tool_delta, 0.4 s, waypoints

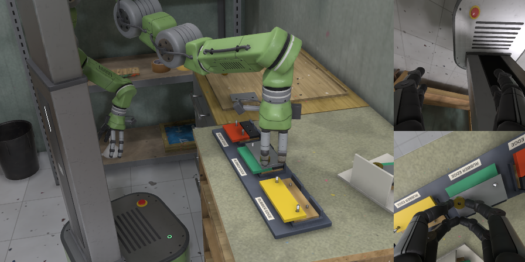R 147 542 799, 0 100 0, 18 0 98, 17, tips 18 -16 147, 18 17 146, -18 6 143, -18 -6 143. L -410 913 1470, -36 91 -22, 53 0 -85, 126, tips 18 74 147, 18 -74 147, -18 -74 147, -18 74 147. Base. Camera 1465, -3 50 86, 100 5 0

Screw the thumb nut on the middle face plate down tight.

R500498499500500520485t500515494i500478491m500489495r500511495 L500500500 B500500500
